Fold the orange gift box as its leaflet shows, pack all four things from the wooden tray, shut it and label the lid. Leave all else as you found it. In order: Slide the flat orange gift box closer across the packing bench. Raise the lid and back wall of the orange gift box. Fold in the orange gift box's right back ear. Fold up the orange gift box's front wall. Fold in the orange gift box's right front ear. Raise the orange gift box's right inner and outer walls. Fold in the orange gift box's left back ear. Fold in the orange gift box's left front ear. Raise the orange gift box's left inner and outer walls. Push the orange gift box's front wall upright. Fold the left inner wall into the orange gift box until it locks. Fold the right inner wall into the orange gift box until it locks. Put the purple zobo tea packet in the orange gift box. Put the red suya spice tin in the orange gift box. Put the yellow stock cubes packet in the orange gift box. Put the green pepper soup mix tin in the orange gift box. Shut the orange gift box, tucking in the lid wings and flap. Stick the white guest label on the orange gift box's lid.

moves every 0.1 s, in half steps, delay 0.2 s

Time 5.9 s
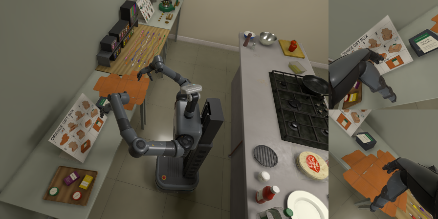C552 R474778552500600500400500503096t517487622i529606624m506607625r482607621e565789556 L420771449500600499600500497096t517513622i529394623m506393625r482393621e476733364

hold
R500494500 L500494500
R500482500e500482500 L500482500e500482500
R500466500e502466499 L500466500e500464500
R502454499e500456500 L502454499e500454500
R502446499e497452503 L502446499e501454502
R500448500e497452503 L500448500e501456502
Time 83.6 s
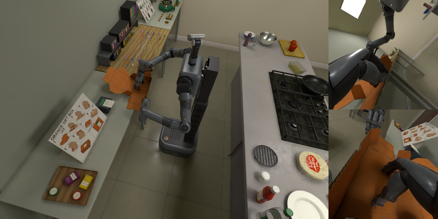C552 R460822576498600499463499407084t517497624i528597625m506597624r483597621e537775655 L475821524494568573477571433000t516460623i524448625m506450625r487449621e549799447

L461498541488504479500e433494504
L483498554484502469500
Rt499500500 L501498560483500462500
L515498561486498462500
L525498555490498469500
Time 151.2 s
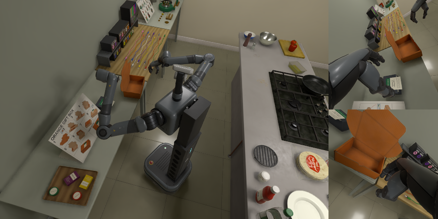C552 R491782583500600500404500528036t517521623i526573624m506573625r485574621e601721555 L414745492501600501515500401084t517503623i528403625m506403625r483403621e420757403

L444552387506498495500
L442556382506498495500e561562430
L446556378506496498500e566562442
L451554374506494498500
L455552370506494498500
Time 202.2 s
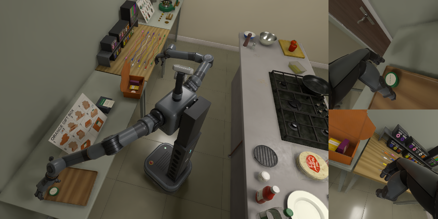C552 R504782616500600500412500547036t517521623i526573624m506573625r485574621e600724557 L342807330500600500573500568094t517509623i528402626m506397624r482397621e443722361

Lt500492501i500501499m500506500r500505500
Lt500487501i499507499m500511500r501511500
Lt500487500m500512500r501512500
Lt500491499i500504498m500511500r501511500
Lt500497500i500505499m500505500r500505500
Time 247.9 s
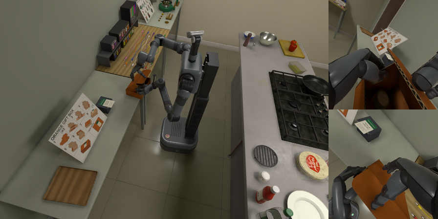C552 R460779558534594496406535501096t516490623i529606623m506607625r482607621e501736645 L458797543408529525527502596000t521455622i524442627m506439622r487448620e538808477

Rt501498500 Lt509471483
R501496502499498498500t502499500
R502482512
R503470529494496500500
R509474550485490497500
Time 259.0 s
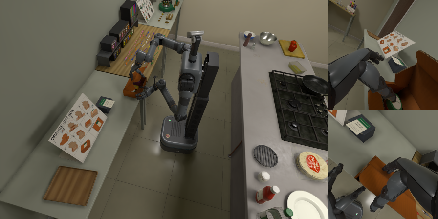C552 R457778558535593492407535511096t517487622i529604624m506607625r482607621e500734644 L461800534406530516517502598096t517513622i529394624m506393625r482393621e554810478

Ri500504498 L471488478464532473500
R504506499501500504500 L457484489454542468500e459470443
R513518497503502513500 L444482495450550466500e440462438
R522526495506502519500 L433482499450556469500e432452435
R525530495507500520500 L429482503451562473500e430440436
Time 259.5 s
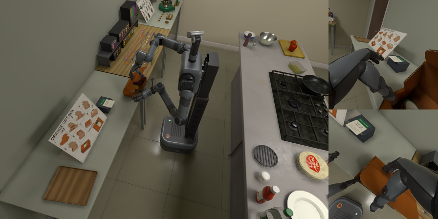C552 R457779558533594492407534511096t517487622i529606624m506607625r482607621e500734644 L455799527419553525542521588096t517513622i529394623m506393625r482393621e551805466

R523532496505500522500 L426486508452566478500e426426437
R522532495505500522500 L425490514458568481500e425416443
R520534496505500522500 L425496516460572484500e427408451
R520536496507500520500i501505498 L430500520464574486500e429404463
R515528496504500515500 L434506521467576489500e430404476
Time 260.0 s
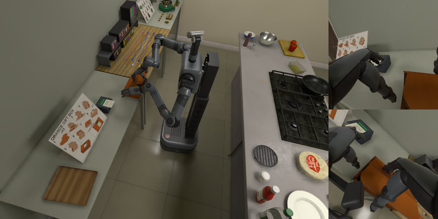C552 R462786557513599497402514513096t517487622i529605624m506607625r482607621e501736645 L437797529453583531587536534096t517513622i529394623m506393625r482393621e531788449

R506516498 L440512525472578492500e430406491
R501508502500500500500 L448518528478576495500e433414504
Ri500502499 L459520526482570500500
Ri500499501 L467524526483568501500
Ri500498501 L474528525487566503500
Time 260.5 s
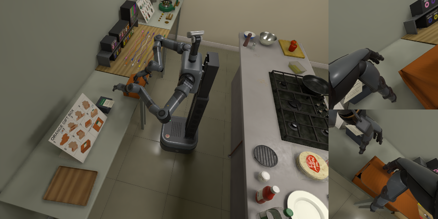C552 R465791556501600500401501513096t517487622i529608623m506607625r482607621e501738644 L422800536483595527587527458096t517513622i529394623m506393625r482393621e512763445

L481532527491566505500
L488536529492566506500
Ri500498501 L493536532494568508500
L503532534496558508500
Ri500498501 L513526537498542507500
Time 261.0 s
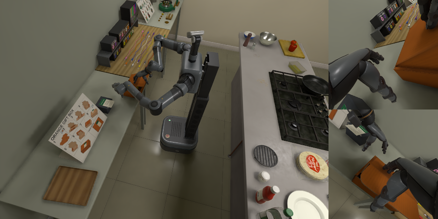C552 R465791556501600500401501513096t517487622i529607623m506607625r482607621e501738644 L416808542495597522544522413096t517513622i529394623m506393625r482393621e497755455

Ri500498501 L521518534498524504500
Rm500501500 L527512535498510501500
Ri500498501 L522508526
L510502512
R500502500 L503500500500500500500
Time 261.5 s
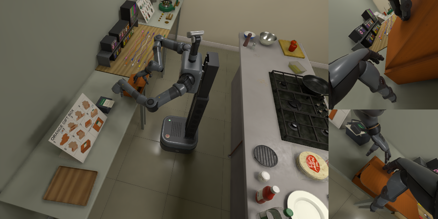C552 R465791556501600500401501513096t517487622i529607623m506607625r482607621e501738644 L420814552498598521511521403096t517513622i529394623m506393625r482393621e492761466

hold
L500500500
R500500500499500496500 L506500498
R497496503498500491500 L515502496500498500500
R494492502497500487500e501490504 L516502494
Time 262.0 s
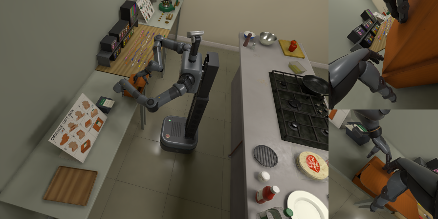C552 R465791556502600500401502513096t517487622i529606623m506607625r482607621e501738644 L422815553498598521510521403096t517513622i529394623m506393625r482393621e492761465

R493490504498500486500
R493492504499500493500
R494496502501498504500
R497502503503500516500
R498506501505500525500t500502501
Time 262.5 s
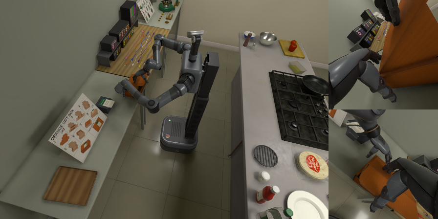C552 R464789557510599498401510513096t517486622i529606624m506607625r482607621e501736645 L424815552497598521511521403096t517513622i529394623m506393625r482393621e494761463

R497510500506500526500
R493514501507500523500i500502499 Li500499500
R487518503504500520500
R481520506504500517500t500504502
R477520507504500515500t500505502
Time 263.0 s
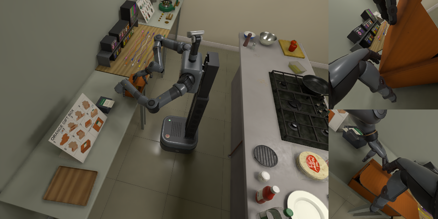C552 R462790557491600503401490512096t517485621i529604624m506608625r482607621e500737644 L424815552498598521512521403096t517513622i529394623m506393625r482393621e494761463

R472520508502500512500t500508503i500504499e497502497 L503500500
R468520509502502509500t500510504i500505499 Li500502501
R464516510502502506500t500511504
R472510508t500509503
Li500502501
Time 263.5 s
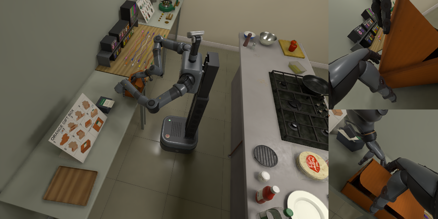C552 R455795559477597506404477512096t517485621i529607623m506608625r482607621e500739643 L424815552498598521513521403096t517513622i529393623m506393625r482393621e493761463

hold
R498500501
Rt500503501
Rt500505501i500499500m500499500r500498500
R497500500501500502500t500502501i499494502m500493500r501493500
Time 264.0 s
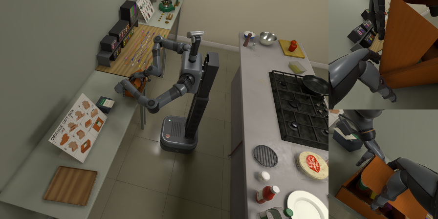C552 R453796559477597506404476512096t517490623i529607623m506608625r482607621e500739643 L424815552498598521512521403096t517513622i529394623m506393625r482393621e493761463

R497498500501500504500t500501500i500499500m500488500r501488500
R498496501501500504500t500499500m500488500r501487500
R498494501501500504500t500506502i500501500m500501500r500498500
R498492501501498507500t500521504i500495501m500501500r500503500
R498492501501498507500t501534504i499488503m500497501
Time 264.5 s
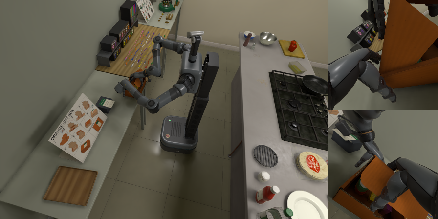C552 R452795559474596506404473512096t517487622i529602625m506599625r483594621e500739643 L424815552498598521512521403096t517513622i529394624m506393625r482393621e494761463

R497494503501500507500t501535501i499483503m500491500r500501500
R497494503502500506500t501523500i499481503m500491500r500497501
R500496500501500504500t501516498i499479503m500490500r500495501 Li500499500
R501498502501500502500t501514497i499480501m500491500
R501500502501500502500i499482500m500492500r500497500
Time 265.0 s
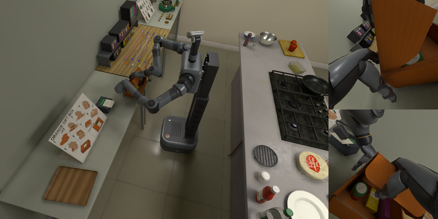C552 R451792560467594507406466511061t516518626i528595627m506594625r483596621e500739643 L424815552498598521511521403096t517513622i529395624m506393625r482393621e494761463

R500500503503500503500t502514496i499481498m500491499r500497500
R500502500t502515495i499482497m500487498
Rt501506498i499488498m500493499
Rt499499500i500495499m500498500
Rt499494501i501499500m500502501
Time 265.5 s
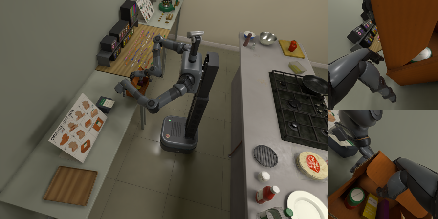C552 R451791560463593508408462510039t518527622i527583625m506581624r483591622e500738643 L424815552498598521511521403096t517513622i529395624m506393625r482393621e494761463

Rt499493501i501501500m500503501r500501499
Rt499494500
Rt499495500i501501500
Rt499497500i501501500r500499500
Rt499498501m500501500
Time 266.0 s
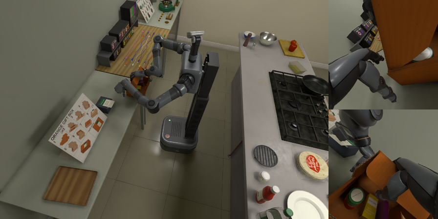C552 R451791560464593508408463510051t516516623i527585625m506583625r483592621e500738643 L424815552498598521511521403096t517513622i529395624m506393625r482393621e494761463

Rt500498500
Ri500501500
Rt498488500i500499500
Rt498489501i500499500
Rt498493501
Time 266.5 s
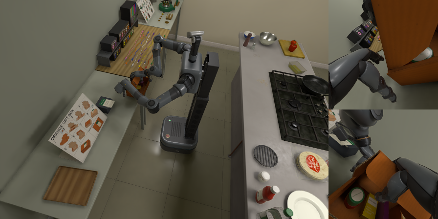C552 R451791560464593508407463510058t516511623i527586625m506584625r483591621e500738643 L424815552498598521511521403096t517513622i529395624m506393625r482393621e494761463

Rt499496501
Rt499496500
Rt499493498
Rt498485494
hold
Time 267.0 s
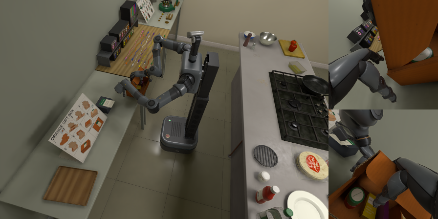C552 R451791560464593508407464510073t513496624i527586625m506584625r483591621e500738643 L424815552498598521511521403096t517513622i529395624m506393625r482393621e494761463

hold
hold
hold
R507506499
R513510497
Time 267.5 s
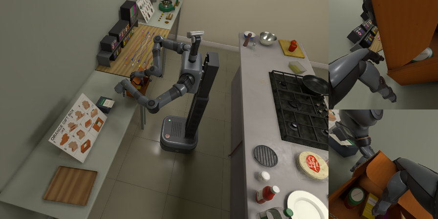C552 R451791560464593508407464510087t511482618i527585625m506584625r483591621e500738643 L424815552498598521511521403096t517513622i529395624m506393625r482393621e494761463

R516514497
R516516497e498500494
R515518496e496500493
R515522496e498512494
R516526497e498516494
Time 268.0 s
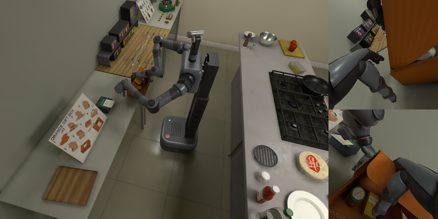C552 R454792559464593508408463510088t511482618i527587625m506585625r483591621e500739642 L424815552498598521511521403096t517513622i529395624m506393625r482393621e494761463

R516528497
hold
R503516500
hold
hold
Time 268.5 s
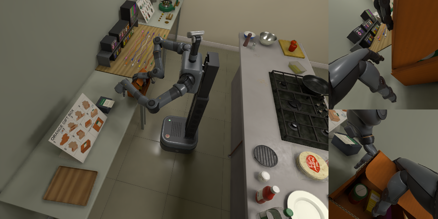C552 R457794559462592508408461510092t511481618i528590625m506588625r483591621e499740641 L424815552498598521511521403096t517513622i529395624m506393625r482393621e494761463

L511482488
L525464477
L532452470
L534450469
L534450469e528466458
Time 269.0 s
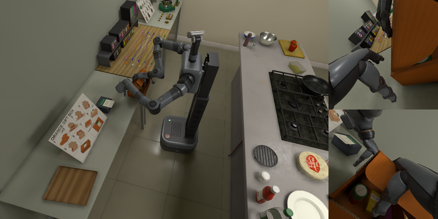C552 R457795559462592508408461510092t511481618i528590625m506588625r483591621e499740641 L428809549497598521511521403096t517513622i529395624m506393625r482393621e496759459

L534450469e529462460
L533450467
L534450469
L531454471
L528460474
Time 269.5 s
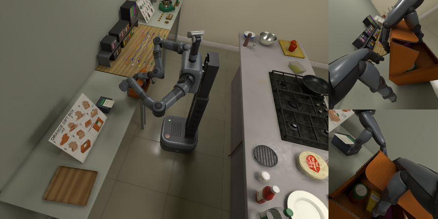C552 R457795559462592508408461510092t511481618i528590625m506588625r483591621e499740641 L439794539497598521512521403096t517513622i529395624m506393625r482393621e505748446

L523478481
L517496489
R498510501 L512510492
R498506501 L512518495
hold
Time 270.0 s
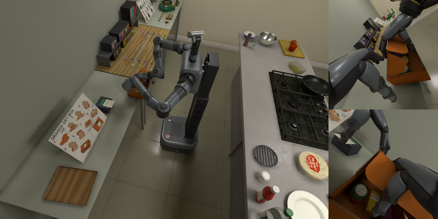C552 R457795559462592508408461510092t511481618i528590625m506588625r483591621e499740641 L444789535497598521512521403096t517513622i529395624m506393625r482393621e511744441

L500504500
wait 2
Li500498499
hold
L498504501
Li500497499
hold
Li500497499
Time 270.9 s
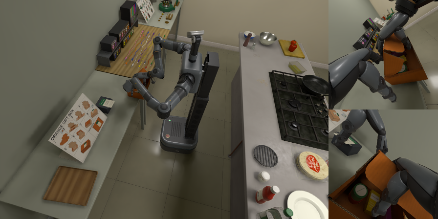C552 R457794559462592508408462510092t512481618i528590625m506588625r483591621e499740641 L446791534498598521512522403096t517513622i529396624m506393625r482393621e512744440

Li500498499
Ri500496500m500497500
Ri500499500m500499500
Rt500499500i500501500m500501500r500501500
Ri500501500m500501500r500502500
Rt500498499i500501500m500502500r500503500
R497506500t500498499i500502500m500502500r500503500
Rt501498499i501507500m500507500r499507500
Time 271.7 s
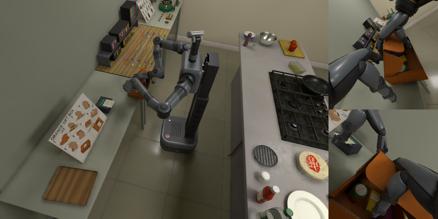C552 R457795559463592508408462510096t512479618i528592624m506590624r483591621e499740641 L446791534498598521512522403096t517513622i529394624m506393625r482393621e512744440

Rt504503502i501509501m500514500r499508500
Rt505508505i500505501m500510500r499508500
Rt506512506i500502501
Rt505511505i500501500r500502500
Rt504509503
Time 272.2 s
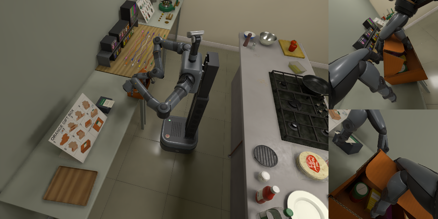C552 R457795559464593508407464510096t515481619i529602625m506603625r482602621e499740641 L446791534498598521512521403096t517513622i529395624m506393625r482393621e512744440

Rt500508502i500498500m500498500r500495500 Li500496498
Rt498509503i500493502m500497501r501494500
Rt497508502m500497500
Rt499504501i500498500m500499500
R500498500t501501501i501501500
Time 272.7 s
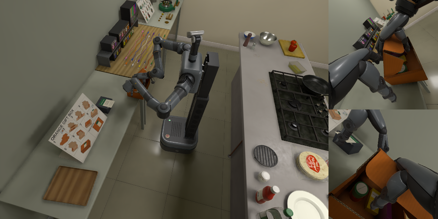C552 R457795559464593508407464510094t517491623i528599626m506601625r483599621e499740641 L445791534498598521512522403096t517513622i529395624m506393625r482393621e512744440

R500496500500500503500t501499500i501502500m500501500
R504492499501500504500t501500500m500502500
R513486497m500501500 L502500499
R520480493500500500500t501504501i500499500 L502500496i501495498
R525476495t500505502i500498501m500499500 L502500496498500501500i500496498
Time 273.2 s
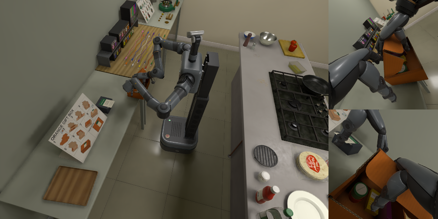C552 R457795559462592509408462510096t516488622i528600625m506601625r483597621e499740641 L445791534498598521512522403096t517513622i529395624m506393625r482393621e512744440

R526472494t500502501i500499500 Li500499500
R526474494501500507500t500504501i500496500m500496500r500496500 L503504500
R528478492502500512500i500497500m500497500 L506506500
R525480495501500504500t500503501e494490490 L509508498
R521480498499500493500i500501500 L509508498
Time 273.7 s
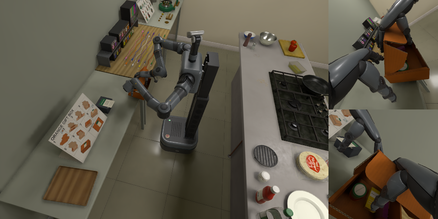C552 R463789557461592509409460510093t516490623i528598626m506600625r483596621e499739640 L446791534497598521512521403096t517513622i529394623m506393625r482393621e513744440

R518478500497500484500r500499500 L507510499
R514480501495500478500 L506510500e503494497
R510486502494500474500t501500500i500503500m500505500r499510500 L507510499
R504488505494502471500i500500499m500499500r500499500 L507510499
R497492505494502471500i500500499m500504500r499506500 L507510499i500502501
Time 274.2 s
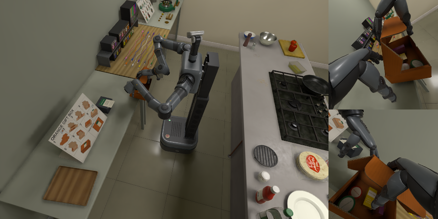C552 R469783556471595506405470511090t516492623i528598625m506598625r483594621e499737642 L448794533497598521512521403096t517513622i529393623m506393625r482393621e514743439

R491496505494500474500t500498500i500504500r500505500 L506510498
R493500504497500484500 L504508499i500503501
hold
R500500500 L500502500
R500500500500500500500
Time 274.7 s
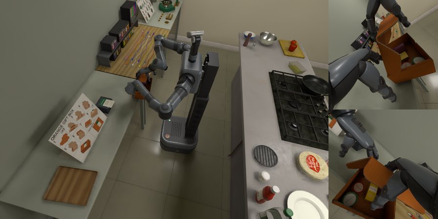C552 R469782557491600502401491512096t517490623i529602624m506603625r482603621e501738645 L449796533497598521512521403096t517513622i529394624m506393625r482393621e515743438

R497500500499500498500 L497502497
R490494501498500491500 L482498491
R483488501500500484500 L465494483i500498499
R479486502500500482500t500501500e498486501 L458490478
R476486502497500481500e500486500 L461490475e491502505
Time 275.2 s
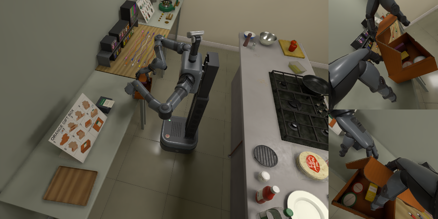C552 R468781557494600501401494512096t517490623i529603624m506603625r482603621e501738645 L448796532498598521512521403096t517513622i529397625m506393625r482393621e514744439

R477486504497500481500 L476492468
R479486502499500480500 L495494460503500500500
R479488502499500480500 L512496443
R480488501497500481500 L526498428506500500500
R487492500 L541504428504504499500
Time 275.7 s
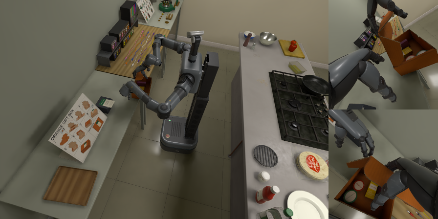C552 R463778558512599500402512512096t517490623i529603624m506604625r482603621e501735645 L440794524498598522512522403096t517513622i529398625m506393625r482393621e514744439

Rt501502501m500499500 L555512438503508497500
R500500500500500500500t501502500 L572522455502514493500
L586532469499520490500
Rt500499500 L598540480498524488500e535464492
Rt499498500 L607546488501524489500
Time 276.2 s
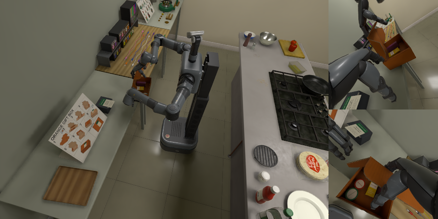C552 R460776558521598499403520512095t517492624i529603624m506603625r482603621e500735644 L453796507501597526507526404096t517513622i529398625m506393625r482393621e528737432

L610550506505522490500
L609552526508520494500
L603554538510518497500
L596552545512514498500
L578546552516508500500
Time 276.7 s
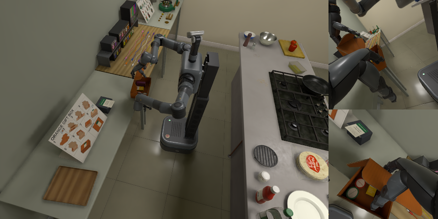C552 R460776558521598499403520512096t517490623i529603624m506603625r482603621e500735644 L482809507513595527489529405096t517513622i529398625m506393625r482393621e536729431

L559540557517500501500
L538534567520492502500
L521530577521486503500
L508528580522482505500e496566498
L501524578524480506500
